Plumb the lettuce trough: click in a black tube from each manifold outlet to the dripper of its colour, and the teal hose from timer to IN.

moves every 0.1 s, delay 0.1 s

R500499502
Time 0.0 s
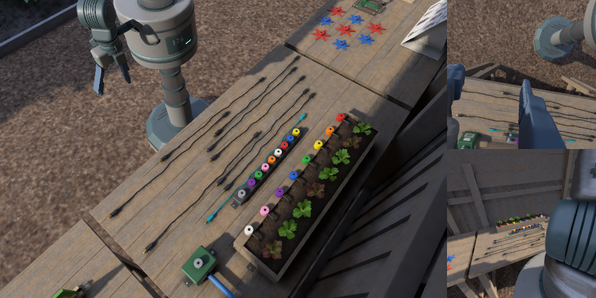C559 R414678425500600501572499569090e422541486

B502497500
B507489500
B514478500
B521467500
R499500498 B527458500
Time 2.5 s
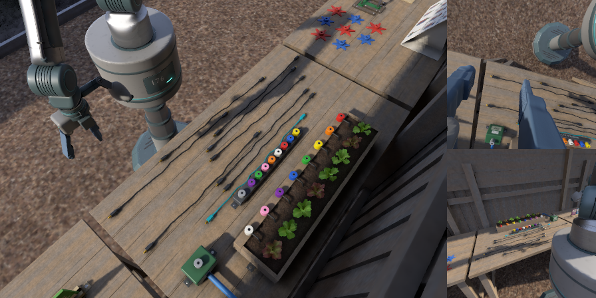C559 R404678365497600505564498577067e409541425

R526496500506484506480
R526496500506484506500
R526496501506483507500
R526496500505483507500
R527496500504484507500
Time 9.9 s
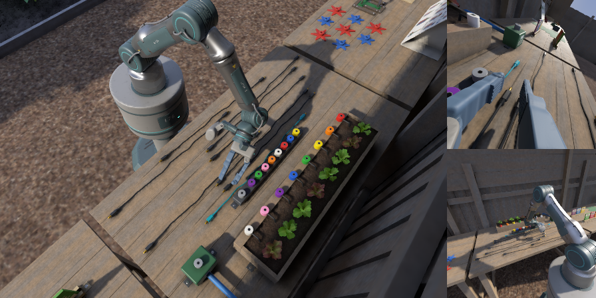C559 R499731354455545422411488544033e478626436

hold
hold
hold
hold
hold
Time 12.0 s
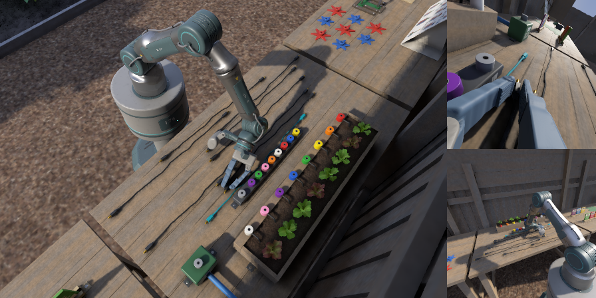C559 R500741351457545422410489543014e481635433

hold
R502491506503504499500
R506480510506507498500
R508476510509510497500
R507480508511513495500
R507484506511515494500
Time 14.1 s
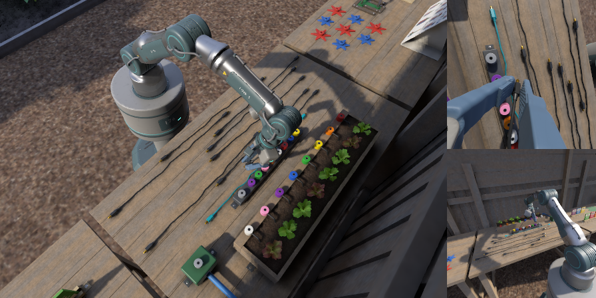C559 R520716366466594503469485594014e473632425

R512494507502515487500
R511495506501515487500
R511496505500515487500
R511497506499515487500
R511498506499515487500
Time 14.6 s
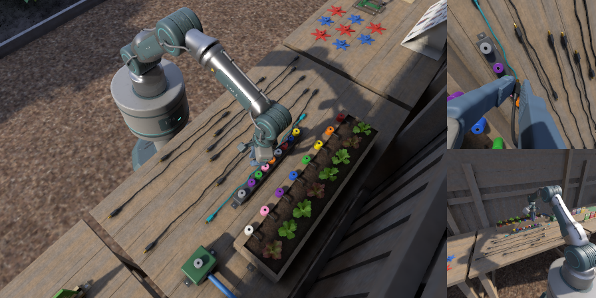C559 R527714368491599512493487599014e467627426

R510499505498514488500
R510500504497514488500
R510501504496515488500
R509501504496515488500
R508502503496515488500
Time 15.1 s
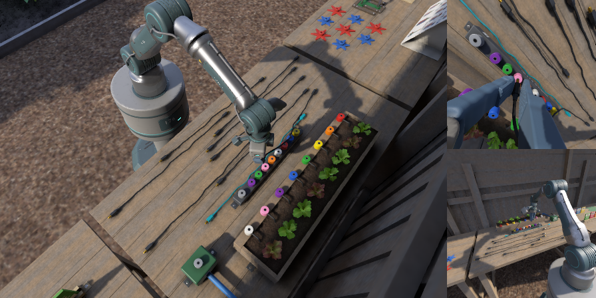C559 R533715371515599507518491598014e460618431

R507504503495515489500
R507506503494515489500
R507507502493515489500
R506509502493514490500
R505514502495511493500
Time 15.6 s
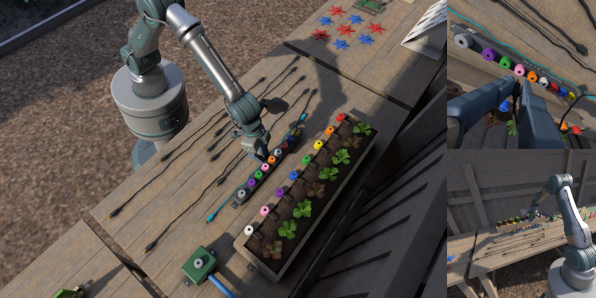C559 R537718372535593490543493590014e455612437

R503517501497507496500
R501512500498503498500
R500503501499501499500
hold
hold
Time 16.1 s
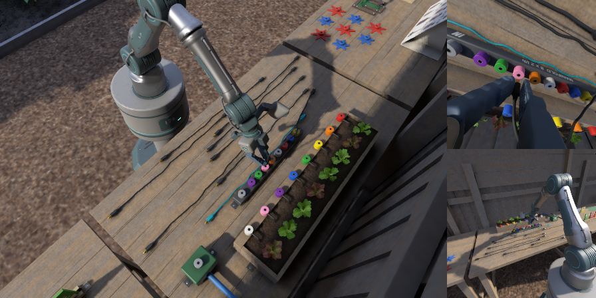C559 R539725372540590480553495584014e456612439

hold
hold
R499502500500500499500
R498506500500500498500
R498507500499500498500
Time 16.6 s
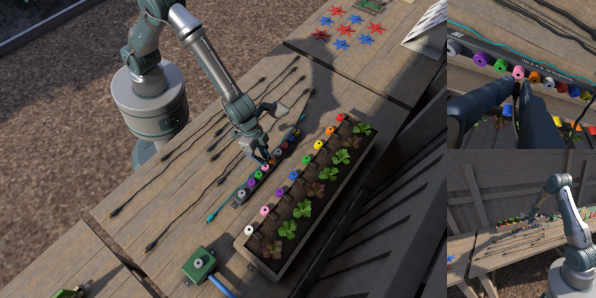C559 R539725372540589480553494584014e456612439

R499505501
R499503501
R499504501500500500490
R499505500
R499506500
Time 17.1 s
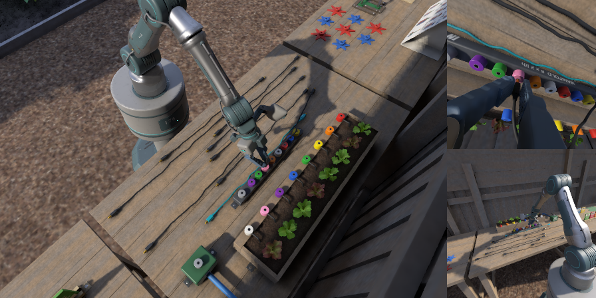C559 R539729372542589480553494584014e456613438

R499508500
R499511500501500500500
R498513501502500501500
R497518503504500503500
R496521503
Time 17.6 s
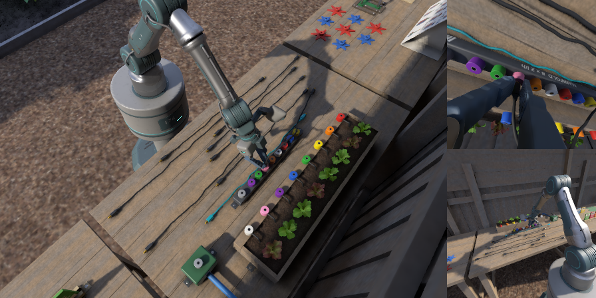C559 R539730372543588480553494584014e457614437

R496519503503500503500
R496520504
R496518504
R497511503503501502500
R498504502502501501500
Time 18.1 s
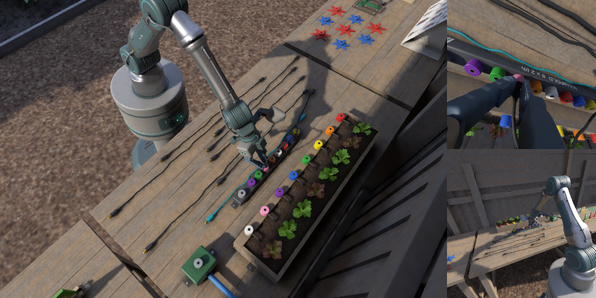C559 R539732372542589480553494585013e458614436

R499499501501501500500
R500496501
R500495500500500499500
hold
hold
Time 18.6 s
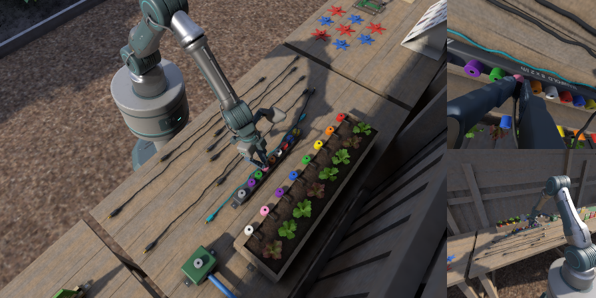C559 R539732372542589481553493585012e458614436

R499498501500500500500
hold
hold
hold
hold
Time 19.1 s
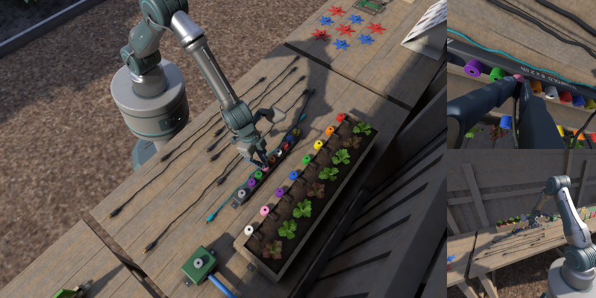C559 R539732372542589482553493585012e458614436

hold
hold
hold
R499499501500500500510
R499499501500500500508
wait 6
R499498500
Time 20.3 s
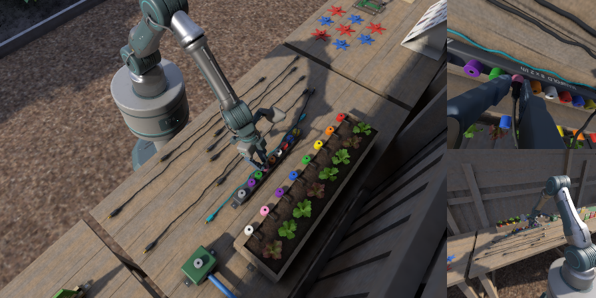C559 R539732373542589482553493585020e458614436

R495491501500499501500
R488479503502496502500
R484475504504492505500
R484479502506489509500
R486486501507487511500
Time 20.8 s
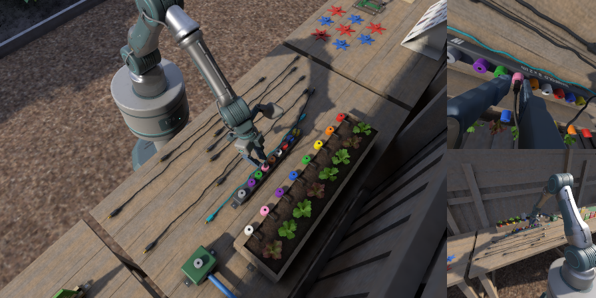C559 R535725374539591487548492588020e454611438

R485490500507486512500
R484491500506486512500
R484492500505486513528
R484492500505486513500
R484494499505486513500
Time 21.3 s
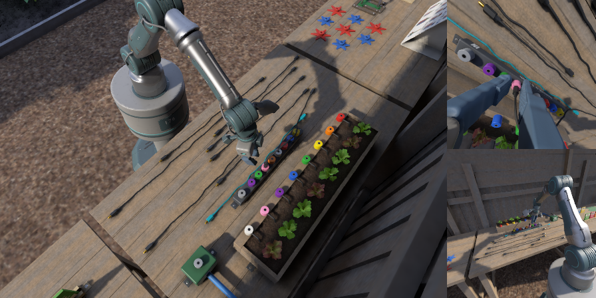C559 R527720373520598505526490596020e455614433

R484495497504486513500
R483497497503486514500
R483498497502486514500
R484498497501486514500
R483499497501487514500
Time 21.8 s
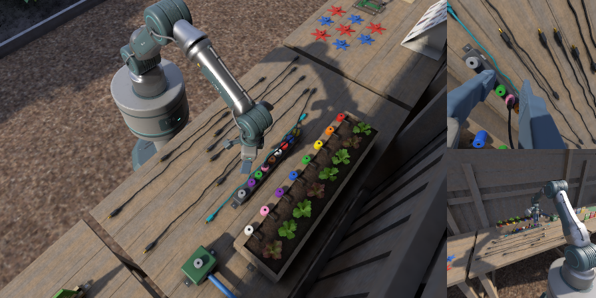C559 R518718371493599513503487599048e461621428

R483500496500487514500
R483502495499486514500
R484502495498486514500
R485502496498487514500
R484503495497487514500
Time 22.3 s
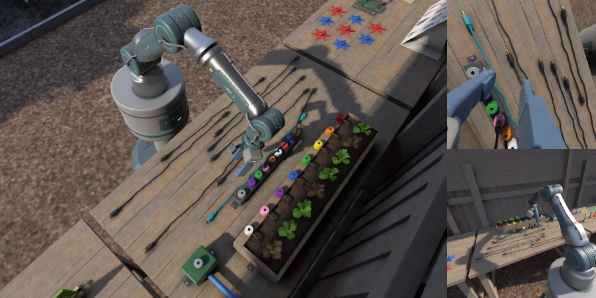C559 R510719369465594507481486597048e467626427

R484504494496486514500
R485505495495486513500
R486505495495487513500
R487505495494487513500
R487506494493487512500
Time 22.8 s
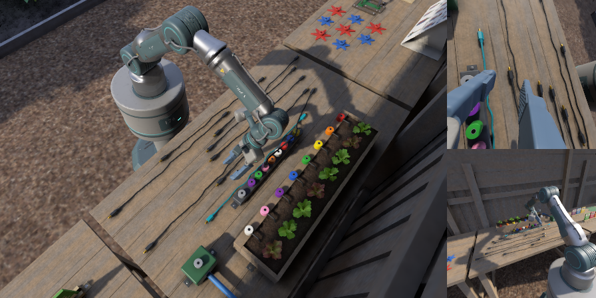C559 R502721365444582489461485591048e472628429

R488506495493487512500
R488507495492487512500
R489508495491487511500
R490508496491486510500
R492508496490487510500
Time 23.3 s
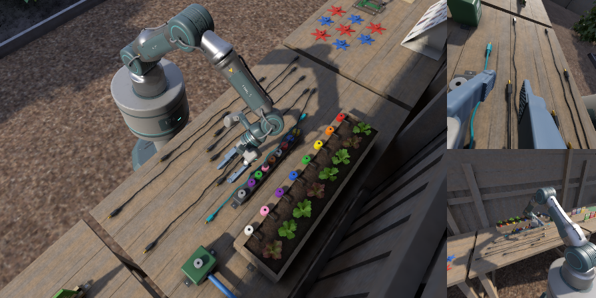C559 R496726362433565463443487581048e476629433

R493508497490487510500
R493508497489487509500
R494510498490489507500
R495514498493492505500
R496512498496495503500
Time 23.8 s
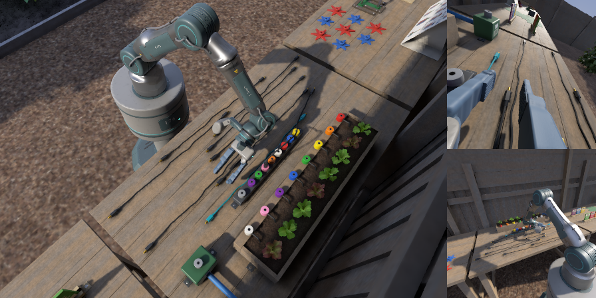C559 R492731360436544437427490567048e480631436

hold
hold
R499499501
hold
R500500500500500500475
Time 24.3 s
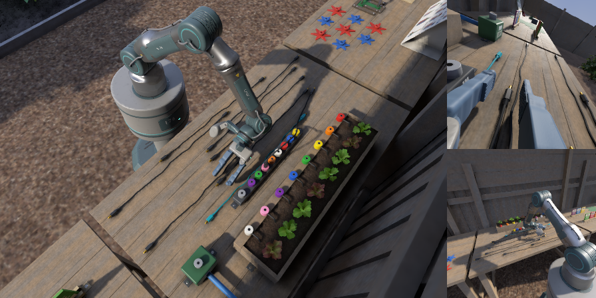C559 R492734360438540433424491564048e482633435

R503501497
R505504495
R503508497
R500509499
R499505500
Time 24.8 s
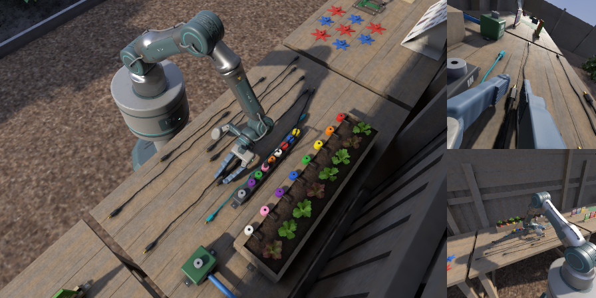C559 R494737358438540433424490564023e483636434

R499501500
R501499498
R504499497
R504499496
R504500496500500500497
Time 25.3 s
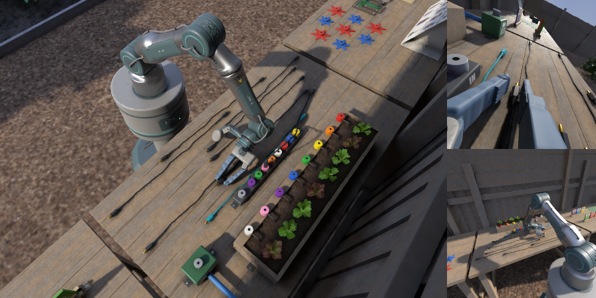C559 R494738357438540433424490564023e484638433

R501502497
R499505499
R499506500
R499505500
hold
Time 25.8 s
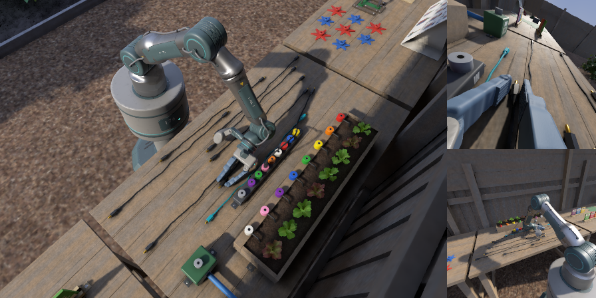C559 R496740356438540433424490564020e485640432

R499502500501500500490
hold
hold
hold
hold
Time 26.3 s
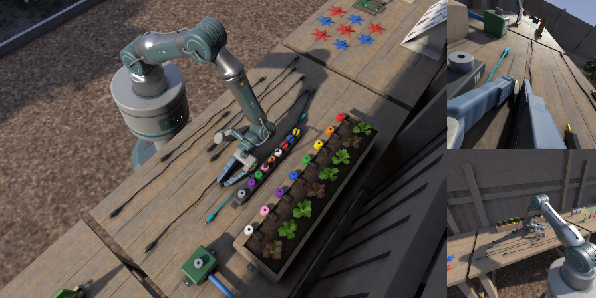C559 R496740356438540433424490565015e485640432

R499502501501500499494
hold
hold
R503490504503502498500
R506479507505506496500
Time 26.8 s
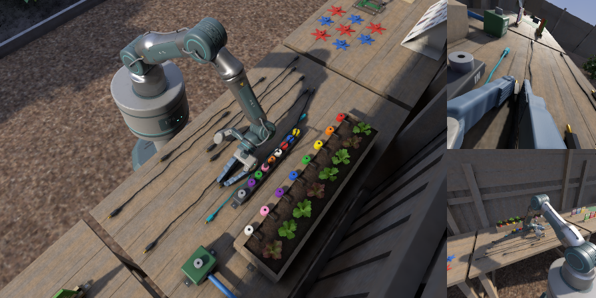C559 R496740356438540433424491564015e485640432

R507473507508510494500
R506478506510513493500
R506481504510514492500
R507481503510514491500
R507481503509514490500
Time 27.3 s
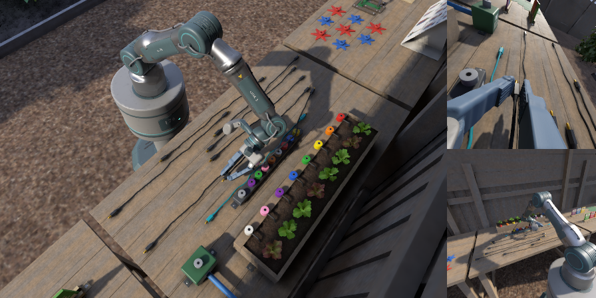C559 R500730359432556452436487576015e481635432

R506482502509514489500
R507483501508514489500
R508483501508514489500
R508484502507514489500
R508485501506514489500
